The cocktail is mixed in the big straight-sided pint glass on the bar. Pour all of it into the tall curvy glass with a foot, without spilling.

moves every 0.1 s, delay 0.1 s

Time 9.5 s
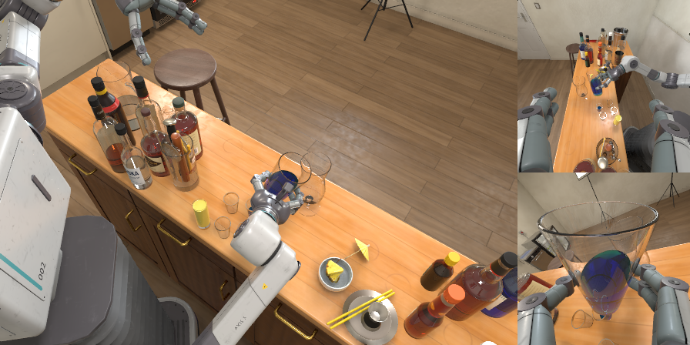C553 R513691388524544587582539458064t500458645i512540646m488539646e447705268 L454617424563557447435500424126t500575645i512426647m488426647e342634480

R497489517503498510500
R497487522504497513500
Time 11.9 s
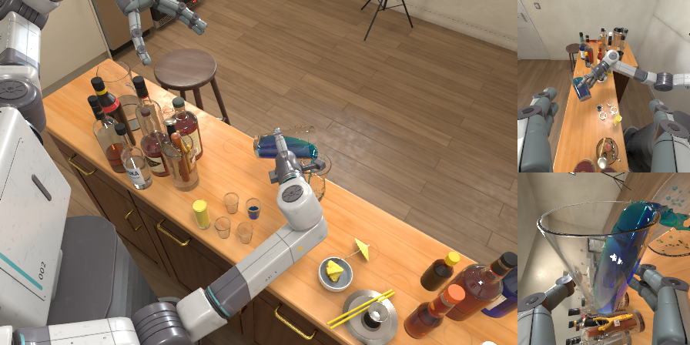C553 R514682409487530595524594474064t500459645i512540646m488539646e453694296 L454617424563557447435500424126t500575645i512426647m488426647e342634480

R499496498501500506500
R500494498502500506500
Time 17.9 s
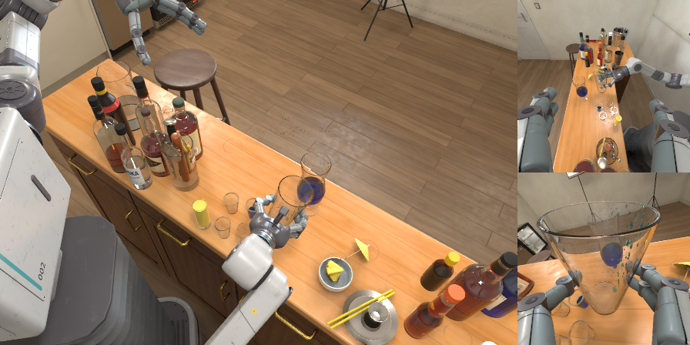C553 R517703371541544580584516448063t500459645i512540646m488539646e439710254 L454617424563557447435500424126t500575645i512426647m488426647e342634480

R505535472496506485500e474511478
R504538476497504489500e476510483
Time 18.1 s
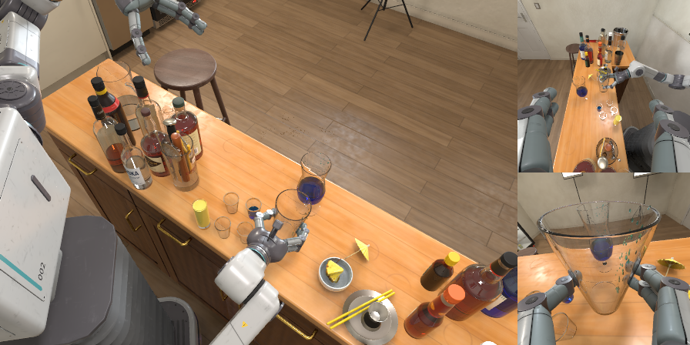C553 R518713364551541576582503443063t500459645i512540646m488539646e433712249 L454617424563557447435500424126t500575645i512426647m488426647e342634480

R503534482499503495500
R502529488
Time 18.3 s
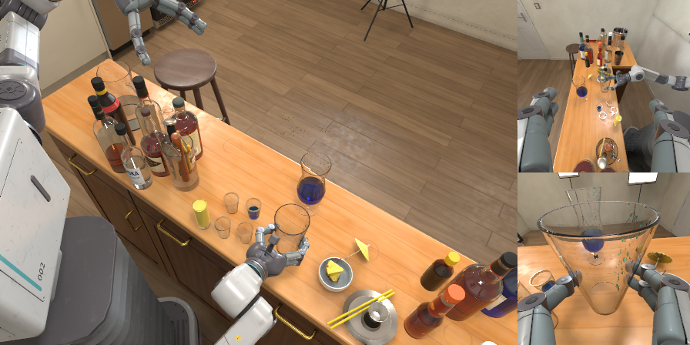C553 R519719361553540575582501442063t500459645i512540646m488539646e430713246 L454617424563557447435500424126t500575645i512426647m488426647e342634480

R500520494
R500512497
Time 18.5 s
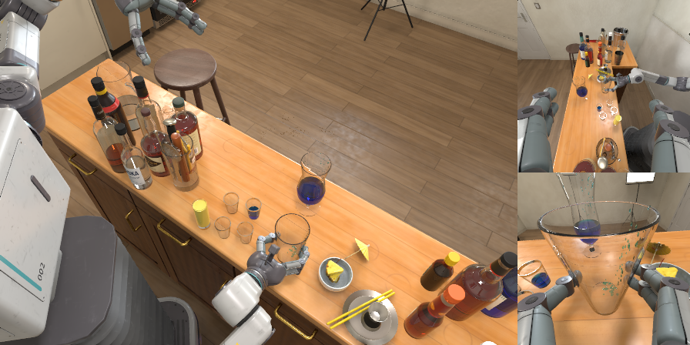C553 R520724360553540575581501442063t500459645i512540646m488539646e428714245 L454617424563557447435500424126t500575645i512426647m488426647e342634480

R499508498
R499505498
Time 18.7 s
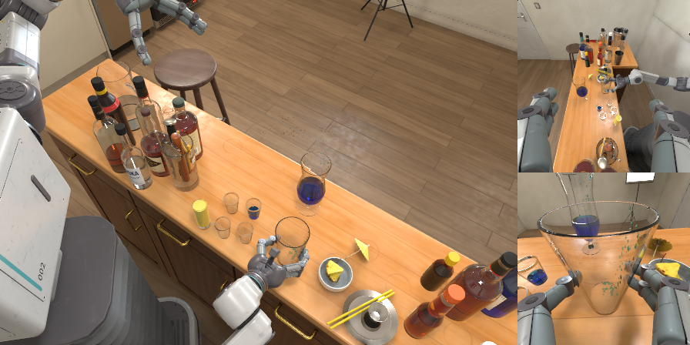C553 R520726360553540575581501442063t500459645i512540646m488539646e428714245 L454617424563557447435500424126t500575645i512426647m488426647e342634480

R498504498500500499500
hold
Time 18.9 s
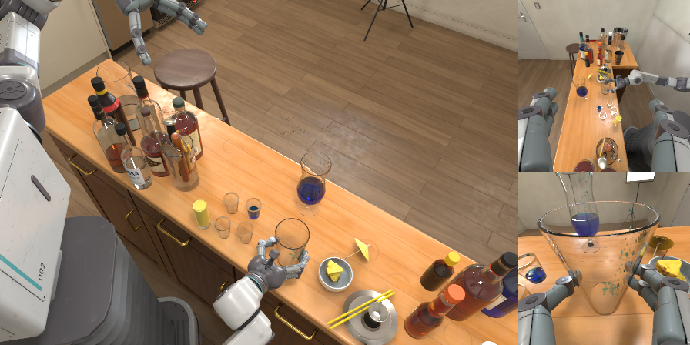C553 R520727360553539575581501442063t500459645i512540646m488539646e428714245 L454617424563557447435500424126t500575645i512426647m488426647e342634480

hold
hold
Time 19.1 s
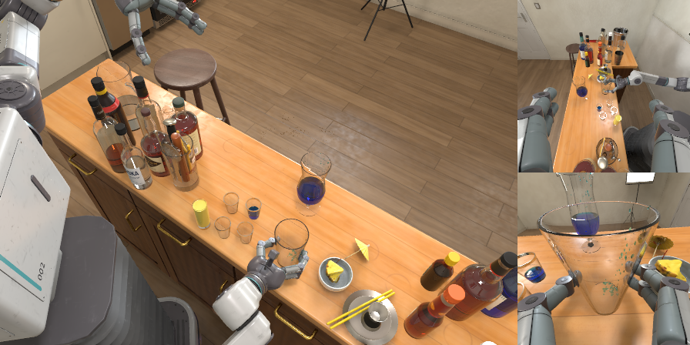C553 R519727360554539575581500442063t500459645i512540646m488539646e428714245 L454617424563557447435500424126t500575645i512426647m488426647e342634480

R500500498t500528494i500477496m500477496
Rt500510499i500492499m500492499
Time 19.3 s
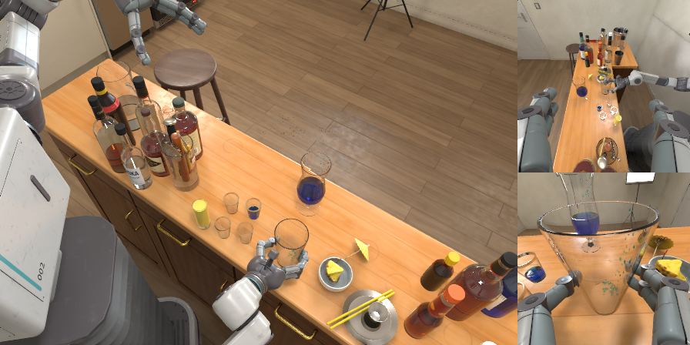C553 R519727360554539575581500442064t500459645i512540646m488539646e428714245 L454617424563557447435500424126t500575645i512426647m488426647e342634480

Rt500499500i500501500m500501500
Rt500499500
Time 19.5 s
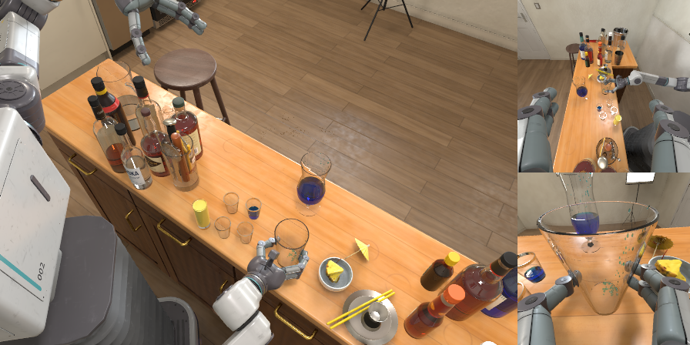C553 R520727360554539575581500442066t500457645i512541646m488540647e428714245 L454617424563557447435500424126t500575645i512426647m488426647e342634480

Rt500499500i500502500m500502500
R499499499t500499500i500502500m500502500
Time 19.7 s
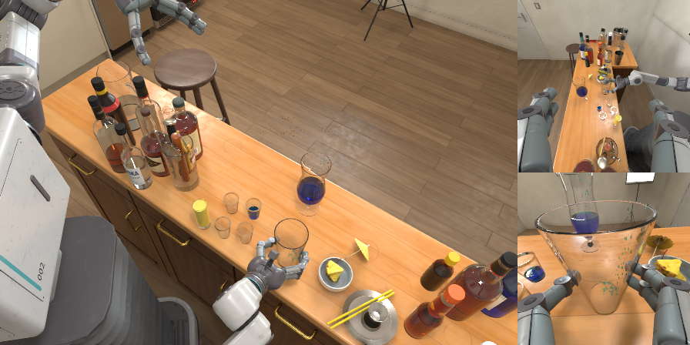C553 R520727360554539575581500442068t500456645i512542646m488541646e428714245 L454617424563557447435500424126t500575645i512426647m488426647e342634480

Rt500497500i500505500m500506500
Rt500496500m500505500
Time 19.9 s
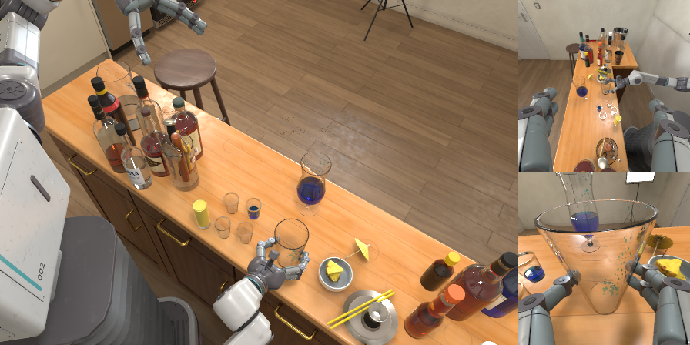C553 R520727360554539575581500442071t500455645i512543646m488542647e428714245 L454617424563557447435500424126t500575645i512426647m488426647e342634480

Rt500498500i500503500
hold
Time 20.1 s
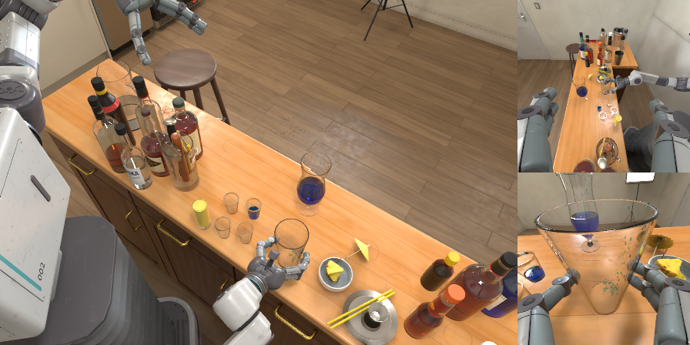C553 R520727360554539575581500442076t500453645i512546647m488546647e428714245 L454617424563557447435500424126t500575645i512426647m488426647e342634480

R498498498t500498500i500502500m500503500
R495495493t500493500i500508500m500508500
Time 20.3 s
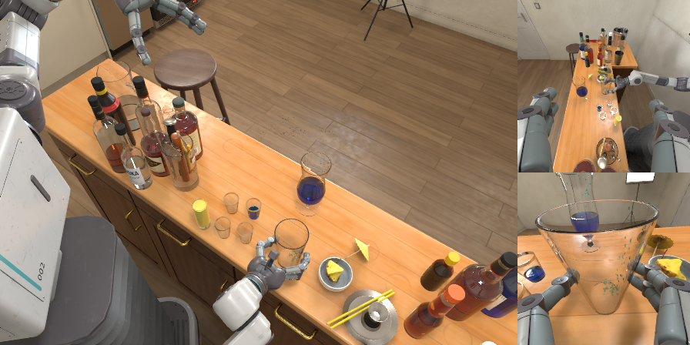C553 R519727360553539575581500442077t500452645i512546647m488546647e427714245 L454617424563557447435500424126t500575645i512426647m488426647e342634480

R490491486t500487500i500513500m500513500
R483484476t500488500i500512500m500512500
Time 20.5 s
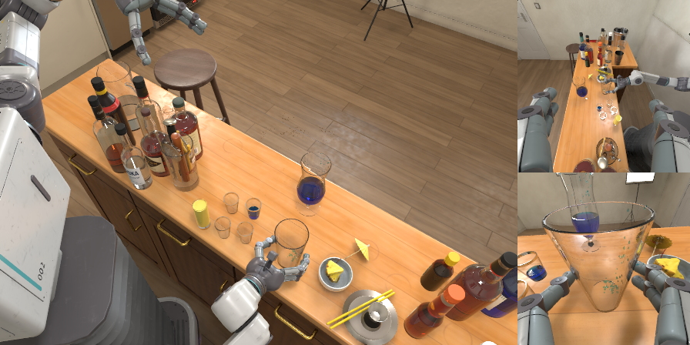C553 R517725356554539575581500442094t500444645i512555647m488555647e426714242 L454617424563557447435500424126t500575645i512426647m488426647e342634480

R477477469i500508500
R474470465
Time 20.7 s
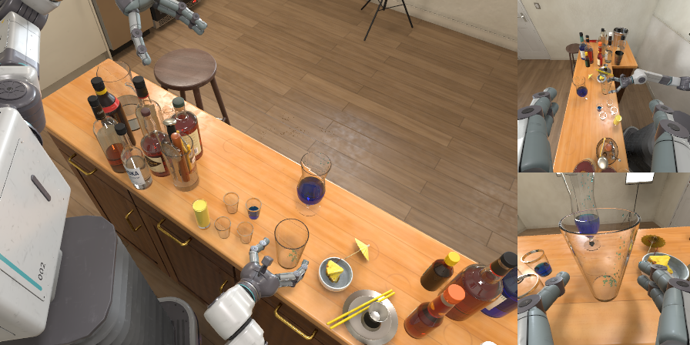C553 R513721351554539575581500441102t500440645i512559647m488559647e423712235 L454617424563557447435500424126t500575645i512426647m488426647e342634480

R475466467e484488468
R478464471
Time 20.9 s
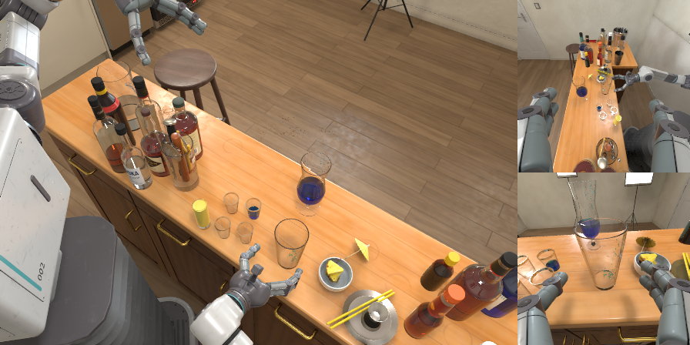C553 R508714344554539575581500441104t500439645i512560647m488560647e419710228 L454617423563557447435501424126t500575645i512426647m488426647e342634480

R481464475
R487472483
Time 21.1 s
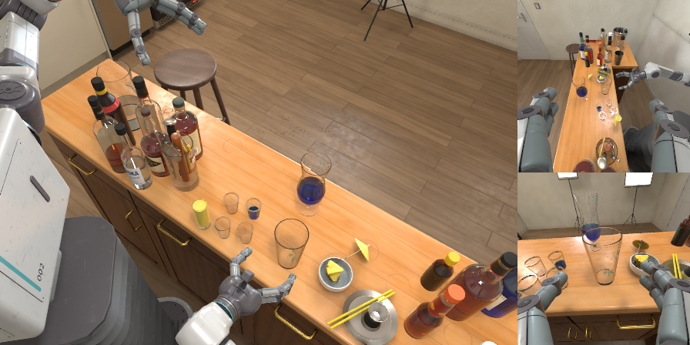C553 R504707338554539575581500442104t500439645i512560647m488560647e417706222 L454617424563557447435500424126t500575645i512426647m488426647e342634480

R492480489
R497489494
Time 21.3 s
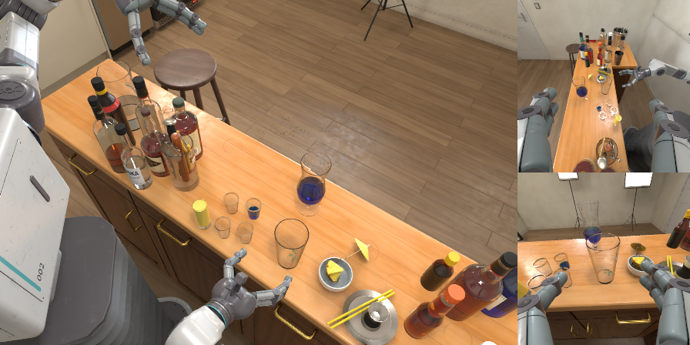C553 R502703336554539575581500442104t500439645i512560647m488560647e417704219 L454617424563557447435500424126t500575645i512426647m488426647e342634480

hold
R499499499
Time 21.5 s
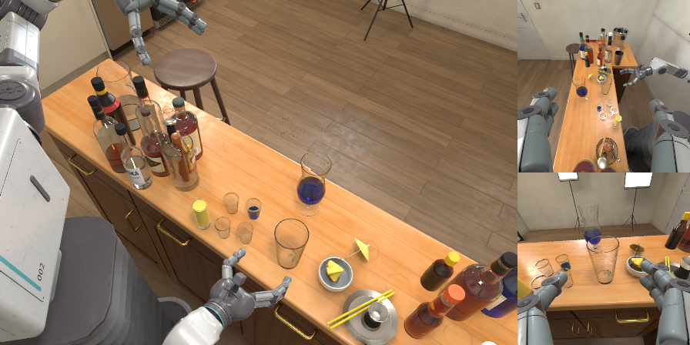C553 R502702336554539575581500442104t500439645i512560647m488560647e417704219 L454617424563557447435500424126t500575645i512426647m488426647e342634480

hold
hold
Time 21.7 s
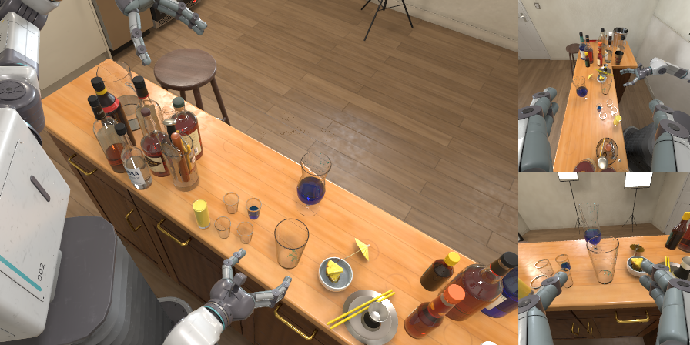C553 R502702336554539575581500442104t500439645i512560647m488560647e417704219 L454617424563557447435500424126t500575645i512426647m488426647e342634480

hold
hold
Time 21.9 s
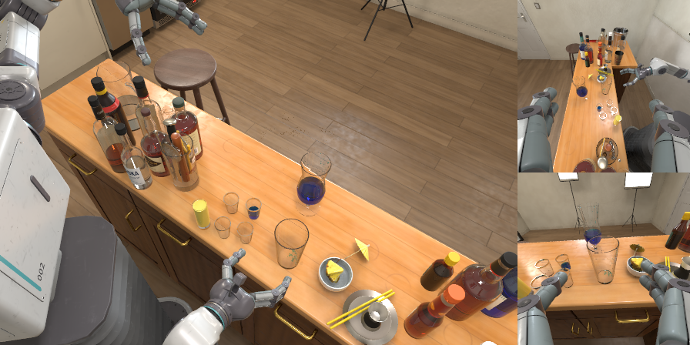C553 R502702336554539575581500442104t500439645i512560647m488560647e417704219 L454617424563557447435500424126t500575645i512426647m488426647e342634480

hold
hold
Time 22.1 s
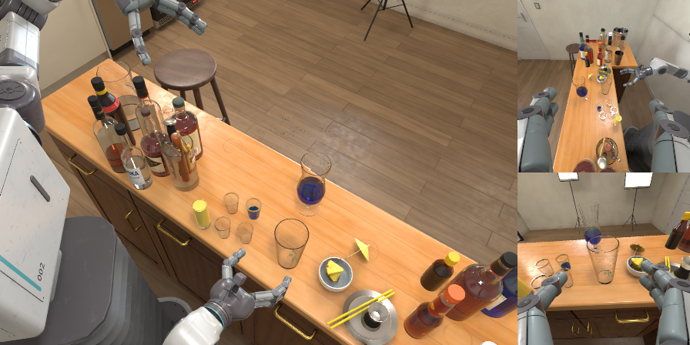C553 R502702336554539575581500442104t500439645i512560647m488560647e417704219 L454617424563557447435500424126t500575645i512426647m488426647e342634480

hold
hold
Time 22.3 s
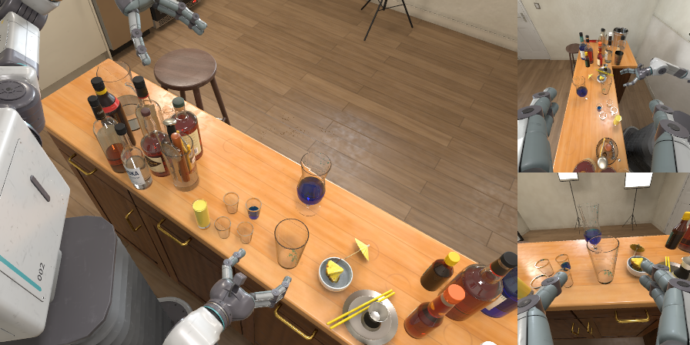C553 R502702336554539575581500442104t500439645i512560647m488560647e417704219 L454617424563557447435500424126t500575645i512426647m488426647e342634480

hold
hold
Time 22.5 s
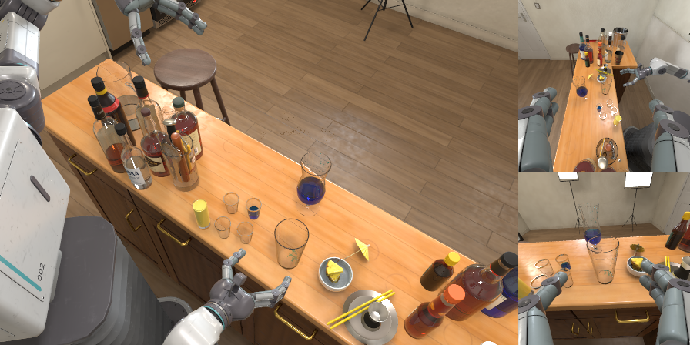C553 R502702336554539575581500442104t500439645i512560647m488560647e417704219 L454617424563557447435500424126t500575645i512426647m488426647e342634480

hold
hold
